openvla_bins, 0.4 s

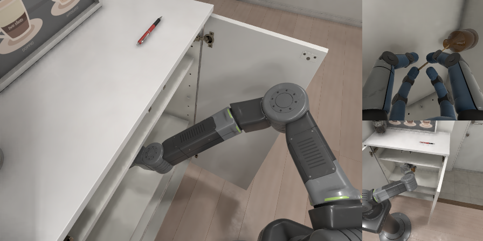R -268 110 874, -81 1 58, 3 100 3, 25, tips 0 -21 147, 20 0 147, 0 20 147, -20 0 147. Camera 1521, 1 -60 -80

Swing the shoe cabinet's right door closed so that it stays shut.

135 129 123 128 128 128 46 128 129 128 128 128 128 128 128 128 128 128 128
